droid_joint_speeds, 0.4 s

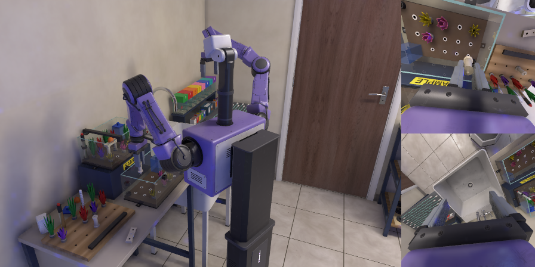R joints 160 37 39 68 77 145 137, 473 -348 538, 0 0 -100, 0 100 0, 94. L joints 153 9 17 117 -12 -49 65, 444 178 186, 0 1 -100, -38 92 1, 23. Torso joints 787. Base. Camera -699 858 929, 66 -63 -41, -70 -72 -1

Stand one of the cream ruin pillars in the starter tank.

[0.00, 0.00, 0.00, 0.00, 0.00, 0.00, 0.00, 0.00, -0.53, -0.37, 0.00, -0.18, -0.12, 0.52, 0.02, 0.79, 0.000, 0.000, 0.000, 0.000]
